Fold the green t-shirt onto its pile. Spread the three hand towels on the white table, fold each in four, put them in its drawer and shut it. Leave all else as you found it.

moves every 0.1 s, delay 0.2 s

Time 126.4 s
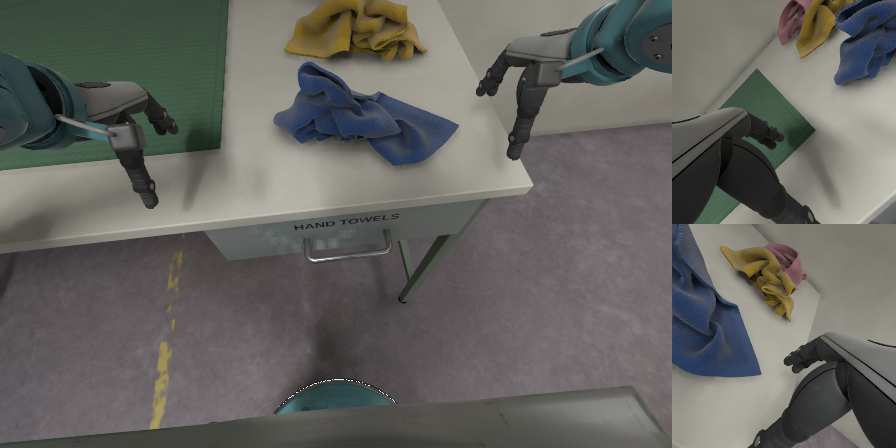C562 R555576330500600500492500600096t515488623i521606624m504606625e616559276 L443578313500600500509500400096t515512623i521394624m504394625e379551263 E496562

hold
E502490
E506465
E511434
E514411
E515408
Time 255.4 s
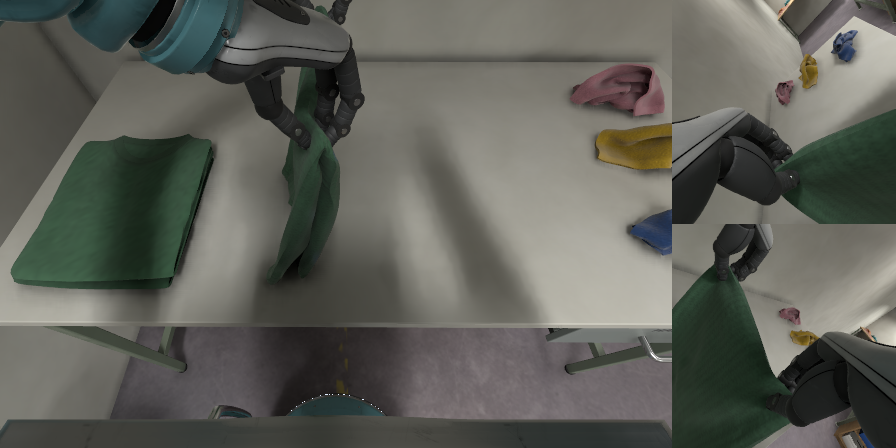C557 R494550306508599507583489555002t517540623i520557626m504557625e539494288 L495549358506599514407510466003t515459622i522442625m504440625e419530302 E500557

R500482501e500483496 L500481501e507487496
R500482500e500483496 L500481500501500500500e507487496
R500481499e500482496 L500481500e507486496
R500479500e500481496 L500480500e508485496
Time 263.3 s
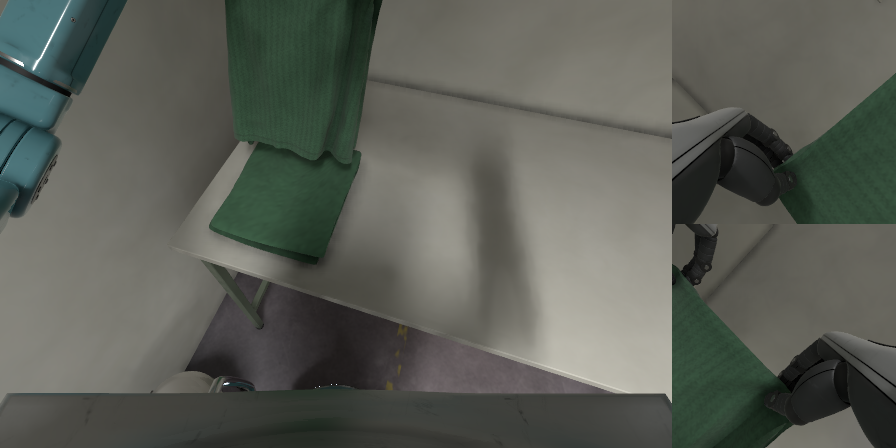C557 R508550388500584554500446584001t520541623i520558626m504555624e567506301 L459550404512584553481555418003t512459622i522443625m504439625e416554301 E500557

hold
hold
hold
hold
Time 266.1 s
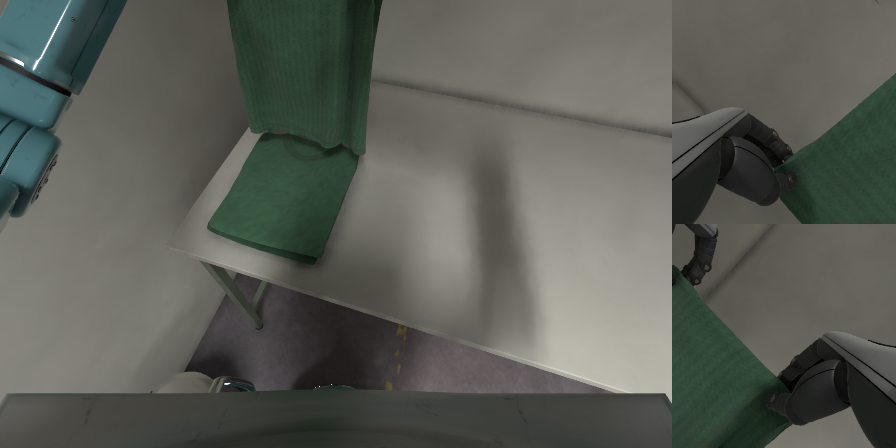C557 R508551388500584554500446584001t520541623i520558626m504555624e568506300 L459550404512584553481555418003t512459622i522443625m504439625e417554301 E500557

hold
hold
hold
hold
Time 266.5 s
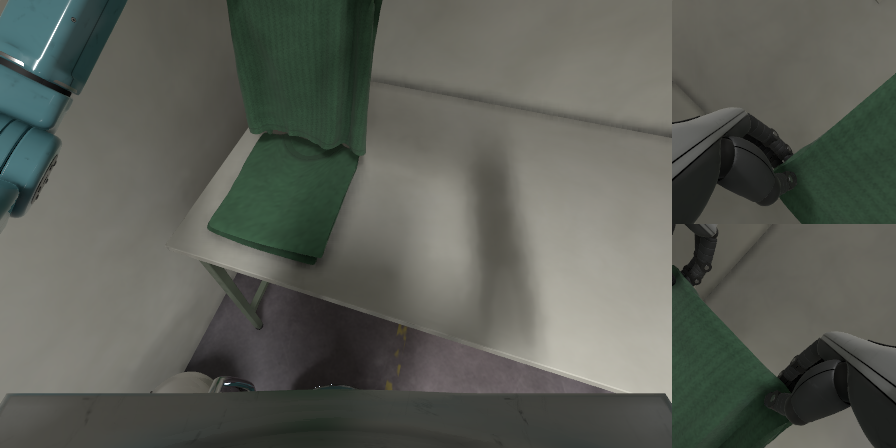C557 R508551388500584554500446584001t520541623i520558626m504555624e568506300 L459550404512584553481555418003t512459622i522443625m504439625e417554301 E500557

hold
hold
R500502505 L500502505
R500503510500501500500 L500504510500501500500
R500505514 L500505514
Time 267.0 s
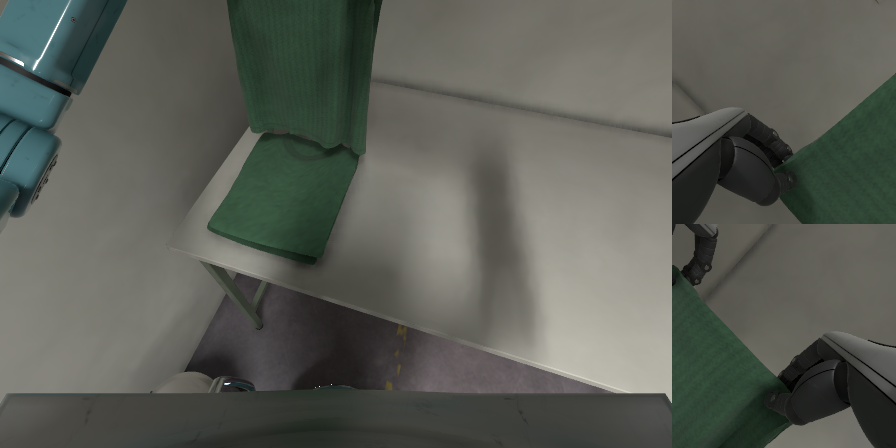C557 R508551388500584554500446584001t520540623i520558626m504555624e568506300 L459550404512584553481555418003t512459622i522443625m504439625e417554301 E500557

R501506516500501500500 L500505517500501500500
R501506518501501500500 L500506518
R500506518501501500500 L500507518500501500500
R500507517 L500507518
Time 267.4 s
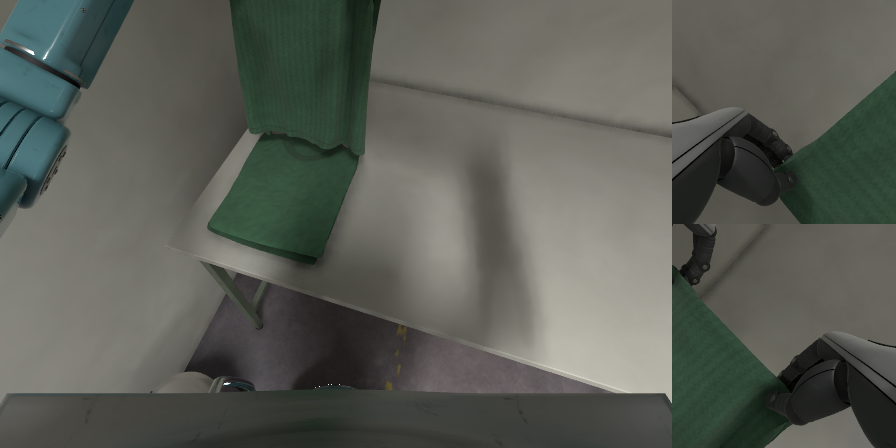C557 R508552393501584554501446584001t520540623i520558626m504555624e565509302 L459552409513584553480554418003t512459622i522443625m504439625e421551302 E500557

R500508515501501500500 L500507516501501500500
R501508512 L500508512501501500500
R500508508500501500500 L500509508500501500500
R500509504 L500510504
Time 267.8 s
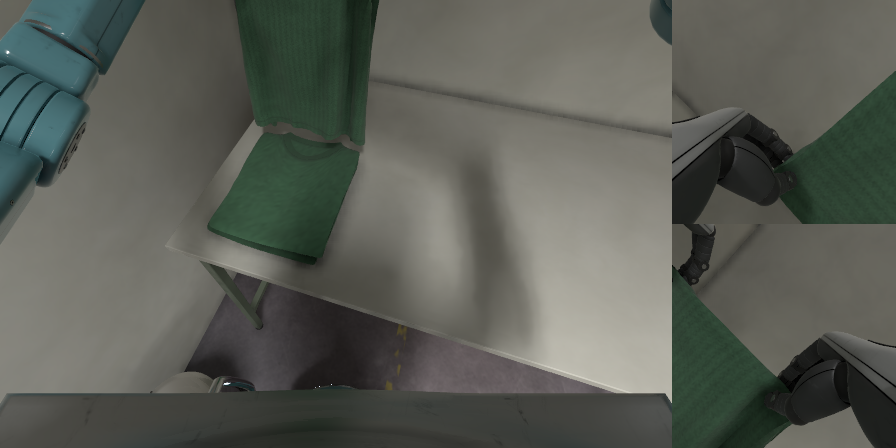C557 R509555400501584554502446584001t520540623i520558626m504555624e560514304 L459555417514584553479554419003t512459622i522443625m504439625e428546305 E500557

R499511500 L500512501
R500513499 L499514500
R500514499 L499514499
R500514498 L499514498
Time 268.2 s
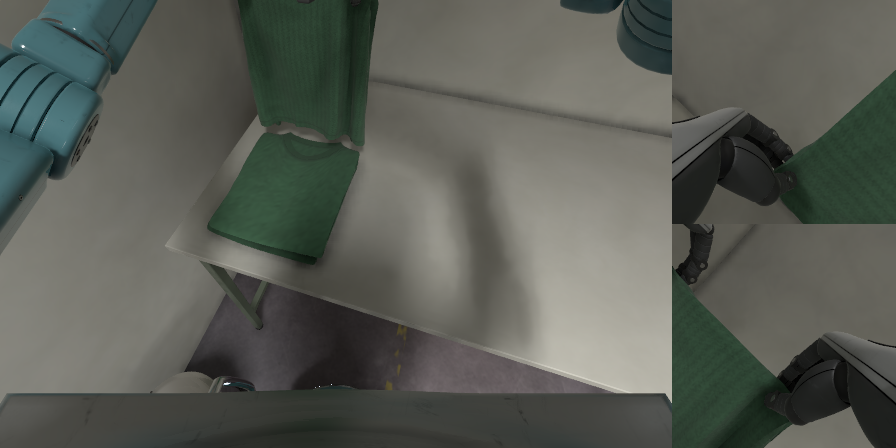C557 R509560403502584554503446584001t520540623i520558626m504555624e558518305 L459560419514584552478554419003t512459622i522443625m504439625e431545305 E500557

R499513496 L498514496
R497512492 L497512492
R495512487 L496511487
R494511483 L494511483
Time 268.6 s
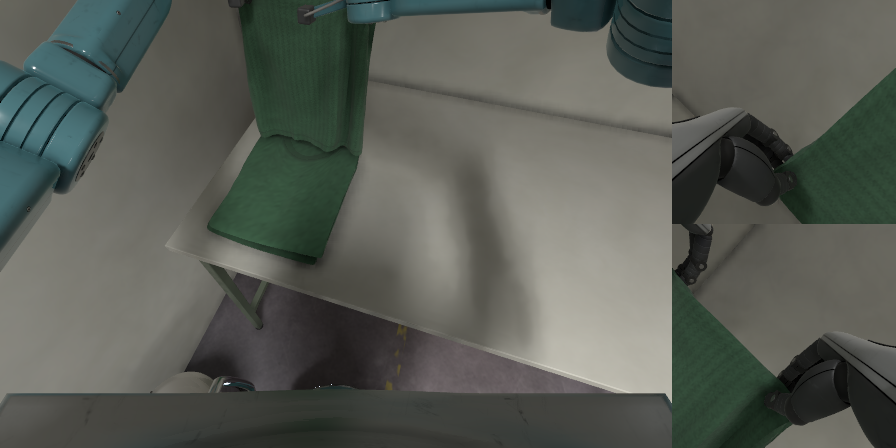C557 R508566402502584554503446584001t520540623i520558626m504555624e558520305 L458566418514584553478554419003t512459622i522443625m504439625e429550304 E500557

R493511480 L493511480
R493511480 L492512479
R494512481 L493512480
R494513481 L493512481
